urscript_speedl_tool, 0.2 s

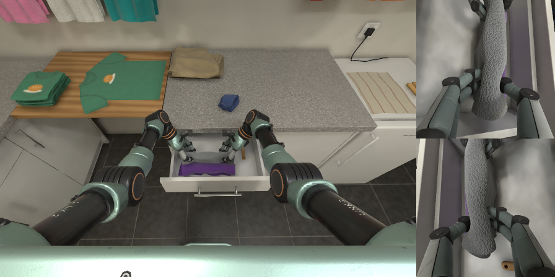R 68 754 407, -52 83 -21, -1 24 97, 14, tips 0 -23 145, 12 8 147, -12 8 145. L -74 752 406, 51 83 -20, 0 -23 -97, 13, tips 0 21 146, 12 -8 147, -12 -9 146. Base. Head 0 56. Camera 829, 0 83 55, 100 0 0

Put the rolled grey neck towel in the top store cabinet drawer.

speedl(in_tool([-0.004, 0.039, 0.002, -0.06, -0.02, -0.03]), a=5) # right
rq_move(254) # right
set_thumb([0.000, 0.000, 0.000]) # right
set_index([0.000, 0.000, 0.000]) # right
set_middle([0.000, 0.000, 0.000]) # right
speedl(in_tool([-0.003, -0.038, 0.009, 0.06, -0.02, 0.03]), a=5) # left
rq_move(255) # left
set_thumb([0.000, 0.000, 0.000]) # left
set_index([0.000, 0.000, 0.000]) # left
set_middle([0.000, 0.000, 0.000]) # left
set_base([0.000, 0.000, 0.00])
set_head([0.00, 0.00])
